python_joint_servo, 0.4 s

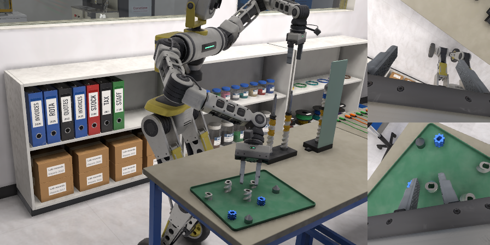R joints 75 48 -98 82 -139 83 113, 539 -420 75, 26 -62 -74, -92 -39 0, 36. L joints -19 126 29 109 124 -84 32, 378 317 333, 0 0 -100, 0 -100 0, 110. Torso joints 400. Base. Camera 1030 -1572 741, -51 78 -36, 83 56 4
right.servo_j([1.303, 0.845, -1.711, 1.425, -2.424, 1.442, 1.966])
right.gripper.move(0.036)
left.servo_j([-0.335, 2.200, 0.505, 1.905, 2.159, -1.465, 0.567])
left.gripper.move(0.110)
torso.move(0.400)
base.move(0.000, 0.000, 0.000)

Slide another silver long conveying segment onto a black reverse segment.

right.servo_j([1.222, 0.795, -1.723, 1.333, -2.463, 1.363, 2.006])
